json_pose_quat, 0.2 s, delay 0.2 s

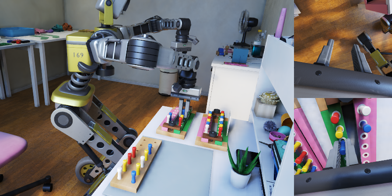R 390 -256 60, 0 0 -100, -93 38 0, 11. L 418 127 182, 0 0 -100, -83 -56 0, 39. Base. Camera 199 -1128 448, 4 94 -35, 100 -2 5
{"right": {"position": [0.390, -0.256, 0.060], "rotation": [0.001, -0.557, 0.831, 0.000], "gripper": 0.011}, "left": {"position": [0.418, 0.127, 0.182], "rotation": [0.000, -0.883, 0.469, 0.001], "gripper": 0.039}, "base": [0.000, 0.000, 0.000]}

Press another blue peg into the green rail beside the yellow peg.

{"right": {"position": [0.389, -0.256, 0.051], "rotation": [0.002, -0.557, 0.831, 0.000], "gripper": 0.000}}
